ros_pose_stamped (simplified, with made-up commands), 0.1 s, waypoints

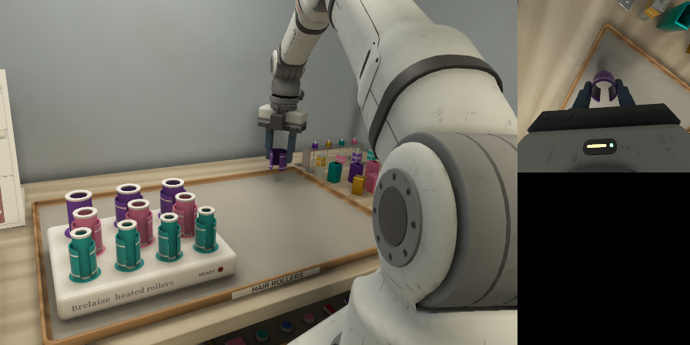R 638 -394 74, 1 -1 -100, -90 -44 -1, 44. Camera -19 276 376, 69 -63 -35, -66 -75 7
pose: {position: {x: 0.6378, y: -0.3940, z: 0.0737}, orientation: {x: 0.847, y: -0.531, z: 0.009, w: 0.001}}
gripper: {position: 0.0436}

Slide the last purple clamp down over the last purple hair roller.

pose: {position: {x: 0.6271, y: -0.3224, z: 0.0943}, orientation: {x: 0.860, y: -0.511, z: 0.004, w: -0.001}}
gripper: {position: 0.0357}
